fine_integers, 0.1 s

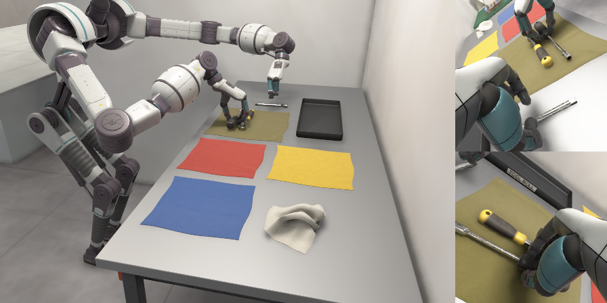R 720 -58 884, 0 0 -100, 100 2 0, 20, tips 22 40 152, 29 79 154, 6 82 155. L 845 193 904, 0 0 -100, 1 100 0, 13, tips 24 -35 133, 26 -82 135, 8 -54 93. Base. Camera 1040 -1446 1435, -22 87 -44, 97 24 0
71956,-5845,88394,-22006,-22372,-2,2024,2158,3989,15202,2873,7904,15415,560,8200,15475,84480,19261,90379,80,31399,-69,1257,2423,-3509,13335,2629,-8182,13501,832,-5430,9331,0,0,0

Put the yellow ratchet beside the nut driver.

71950,-5851,88429,-21992,-22365,-7,555,2470,7063,14005,2909,5847,14665,624,6915,15014,84580,19267,89879,82,31398,-71,1259,2426,-3498,13336,2628,-8201,13509,833,-5433,9345,-2,1,1
